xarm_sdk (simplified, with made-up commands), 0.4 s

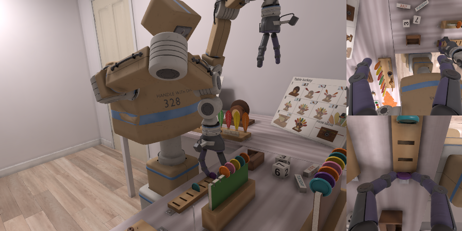R 296 -81 31, 0 0 -100, -100 1 0, 27, tips 0 -22 146, 0 21 146. L 371 173 384, 0 0 -100, 0 -100 0, 126, tips 0 75 146, 0 -74 147. Base. Camera 718 -642 424, -71 66 -25, 70 71 -8
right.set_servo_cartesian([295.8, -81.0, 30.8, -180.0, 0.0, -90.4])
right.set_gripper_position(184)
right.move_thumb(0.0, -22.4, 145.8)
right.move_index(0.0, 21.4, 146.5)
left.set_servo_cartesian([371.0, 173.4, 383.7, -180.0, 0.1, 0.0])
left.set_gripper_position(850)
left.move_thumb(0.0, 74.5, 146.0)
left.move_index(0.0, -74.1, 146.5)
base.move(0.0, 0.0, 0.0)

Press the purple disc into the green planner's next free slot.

right.set_servo_cartesian([296.1, -82.5, 63.7, -180.0, 0.0, -90.4])
right.set_gripper_position(80)
right.move_thumb(0.0, -15.4, 144.4)
right.move_index(0.0, 12.1, 143.9)
left.set_servo_cartesian([370.9, 173.3, 383.7, -180.0, 0.2, 0.0])
base.move(0.2, 0.1, 0.0)
